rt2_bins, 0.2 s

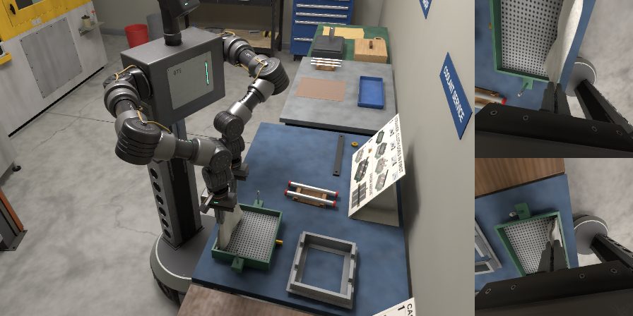R 494 -234 1017, 0 0 -100, -89 -45 0, 3. L 424 -94 1017, 1 0 -100, -90 -44 -1, 3. Base. Camera 1133 -799 1954, -55 56 -62, 73 68 -3

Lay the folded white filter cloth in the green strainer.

0 131 129 116 128 128 128 254 130 129 116 128 128 128 243 128 128 128
